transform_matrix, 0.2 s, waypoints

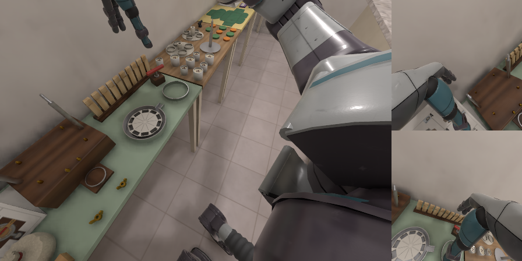R 640 -265 311, 0 0 -100, 100 0 0, 119, tips 21 -14 152, 30 130 154, 6 130 155. L 642 234 274, 0 0 -100, -100 0 0, 119, tips 21 14 152, 30 -130 154, 6 -130 154. Base. Head -49 57. Camera 209 -51 495, 36 -41 -84, -75 -66 0
right matrix: 0.000 1.000 0.000 0.640 1.000 0.000 -0.002 -0.265 -0.002 0.000 -1.000 0.311; gripper: 0.119; thumb: 0.021 -0.014 0.152; index: 0.030 0.130 0.154; middle: 0.006 0.130 0.155
left matrix: 0.000 -1.000 0.000 0.642 -1.000 0.000 -0.002 0.234 0.002 0.000 -1.000 0.274; gripper: 0.119; thumb: 0.021 0.014 0.152; index: 0.030 -0.130 0.154; middle: 0.006 -0.130 0.154
base: 0.000 0.000 0.000
head: -0.850 1.000

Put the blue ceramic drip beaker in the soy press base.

right matrix: 0.000 1.000 0.000 0.640 1.000 0.000 0.000 -0.266 0.000 0.000 -1.000 0.311
left matrix: 0.000 -1.000 0.000 0.642 -1.000 0.000 0.001 0.233 -0.001 0.000 -1.000 0.274
base: 0.003 -0.026 0.033
head: -0.847 1.000
